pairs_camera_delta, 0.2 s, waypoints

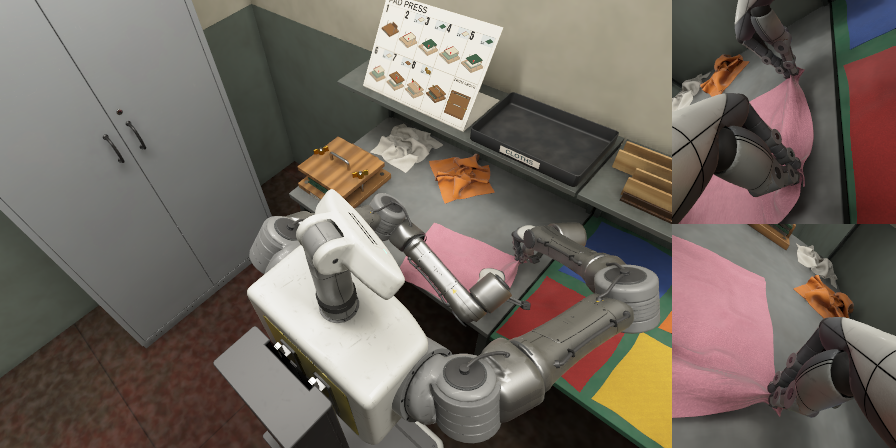R 560 99 1409, 14 63 76, -40 -66 63, 0, tips 17 42 136, 25 52 135, 8 52 135, -11 46 60. L 451 215 1342, 13 64 76, -28 76 -59, 0, tips 17 -41 135, 25 -52 135, 3 -49 135, -11 -45 63. Base. Camera 2050, -14 -64 -76

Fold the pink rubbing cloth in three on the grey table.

R: position x=+2 y=-4 z=-19 rotation rx=+0.5 ry=+2.1 rz=+2.9 thumb thumb_x=+3 thumb_y=+26 thumb_z=-10 index index_x=-2 index_y=-9 index_z=-4 middle middle_x=-2 middle_y=-9 middle_z=-5 ring ring_x=+0 ring_y=-1 ring_z=+1 | L: position x=-7 y=-16 z=-10 rotation rx=+0.7 ry=+2.9 rz=+3.5 thumb thumb_x=+3 thumb_y=-24 thumb_z=-9 index index_x=-2 index_y=+7 index_z=-3 middle middle_x=+2 middle_y=+8 middle_z=-5 ring ring_x=+0 ring_y=+0 ring_z=-2 | base forward=+0 left=+0 turn_left=+0.0
